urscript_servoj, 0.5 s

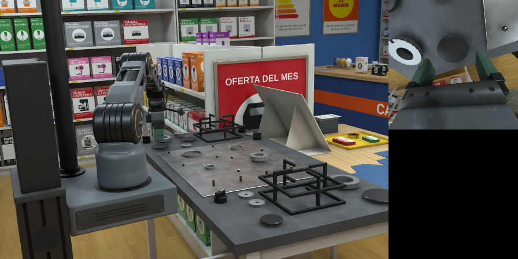R joints -61 59 58 0 63 79, 355 527 57, 0 0 -100, -31 -95 0, 87. Torso joints 530. Base. Camera -214 -1127 470, 39 89 -22, 91 -41 -5
servoj([-1.0601, 1.0302, 1.0061, -0.0007, 1.1058, 1.3789])
rq_move(19)
set_torso([0.530])
set_base([0.000, 0.000, 0.0000])

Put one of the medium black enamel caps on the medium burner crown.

servoj([-1.0555, 1.0615, 1.0079, 0.0005, 1.0712, 1.3735])
